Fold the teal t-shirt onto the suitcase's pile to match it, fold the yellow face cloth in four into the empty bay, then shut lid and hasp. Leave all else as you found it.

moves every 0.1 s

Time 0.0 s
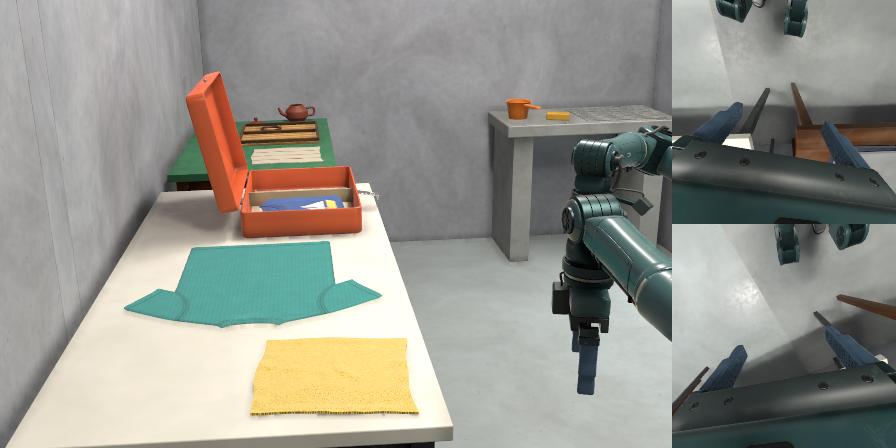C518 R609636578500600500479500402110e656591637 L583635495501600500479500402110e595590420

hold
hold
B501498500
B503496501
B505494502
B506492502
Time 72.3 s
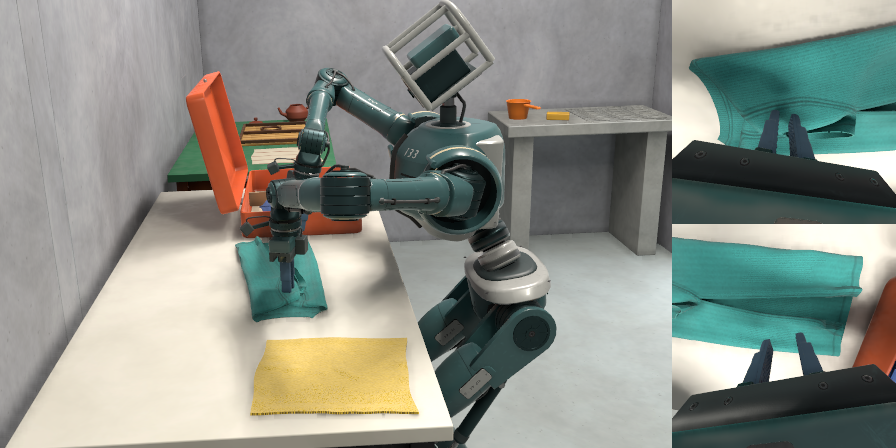C518 R471652714478597497453492588033e493576787 L470668653499600500518500598018e503596586

R509499488496510502500 L530501497
R509500487496510502500 L526501497500499499500e509496492
R508500486497510503500 L519499496500498499504
R507500484497510503500 L512492494500495500500
R507500482497509502500 L507483493500492500504
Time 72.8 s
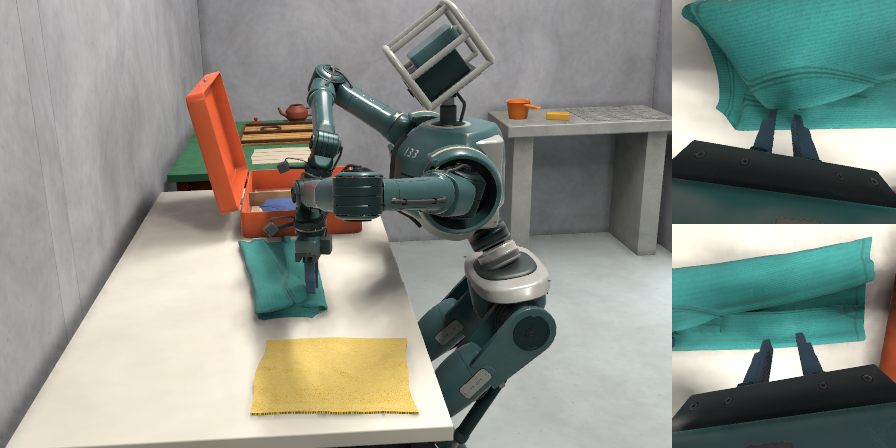C518 R476652706472596496472496596033e490572779 L483667650499600500513500599022e508594581

R506500481498507502500 L504479493500491499500
R506500481498506502500 L502480492500491499500
R505501482498504501500 L499486491500493499500
R505500482499502501500 L495492491500495498503
R505500482499501501500 L490495491500496497500
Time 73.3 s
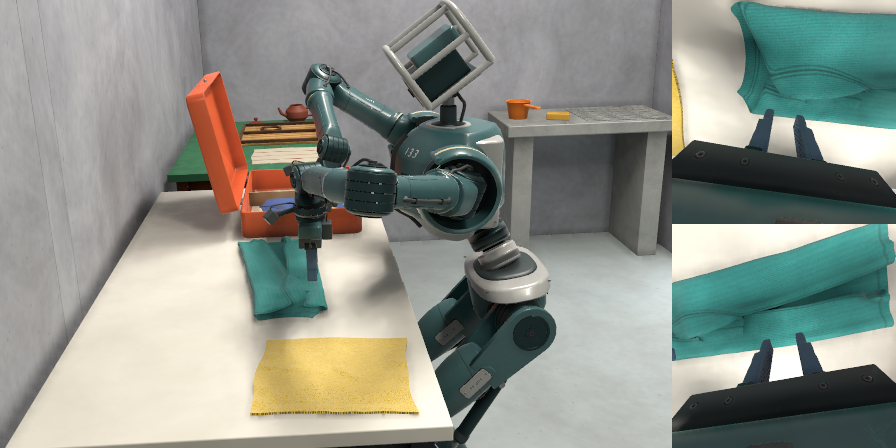C518 R479652696469595496482498598033e487571767 L482658646501600500499500600029e513592577

R505501483499501501500e499496481 L487496490500496497500
R504501484499502501500 L482496490500497498500
R504500484 L478497489500497498503
R504501484499501500500 L474498488500496498500
R503501484499501500500 L471498488500496498500
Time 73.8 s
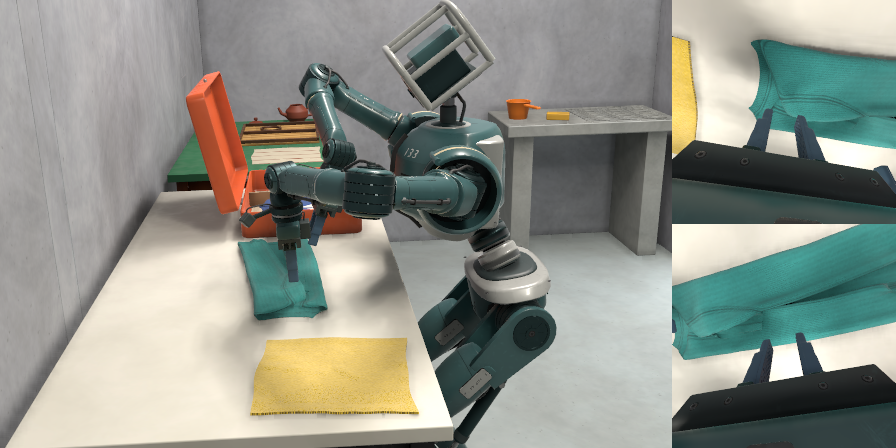C518 R481653687467594496484499599033e486570757 L471656640506600501491500600032e512592578

R503501486499502501500 L471498489500497499500
R503501488 L472499490500497499500e491498508
R502501491 L475499491500497499500
R501501494 L481499493500498500503
R500500496 L490500496
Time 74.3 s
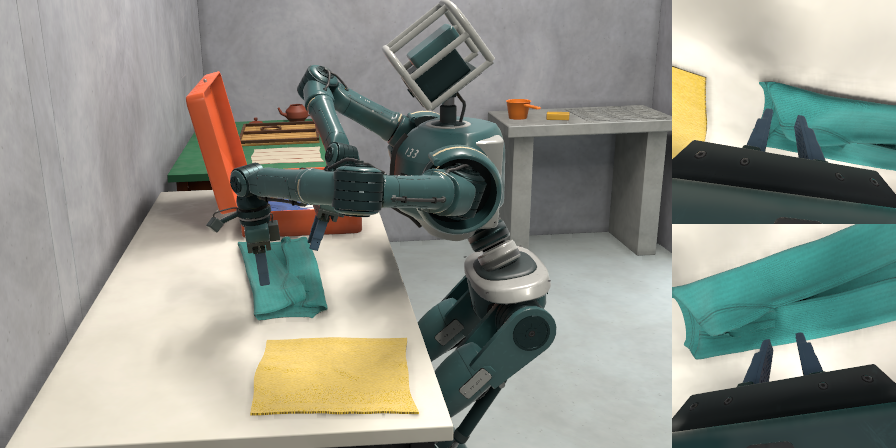C518 R482653681466594496486500599033e486570750 L457655635508600501486500599033e507592582

L497500499
hold
hold
R500500500500501500500 L500500500
hold
hold
